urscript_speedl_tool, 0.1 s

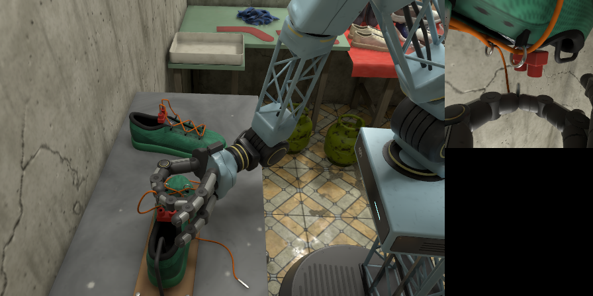R -121 525 463, -81 0 -58, 58 -1 -81, 0, tips 0 -12 159, 30 96 175, 0 7 162, -30 95 176. Camera 701, 1 65 76, 100 -1 0

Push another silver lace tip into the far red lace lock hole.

speedl(in_tool([0.000, 0.000, 0.000, 0.00, 0.00, 0.00]), a=5)
rq_move(255)
set_thumb([0.000, 0.000, 0.000])
set_index([0.000, 0.000, 0.000])
set_middle([0.000, 0.000, 0.000])
set_ring([0.000, 0.000, 0.000])
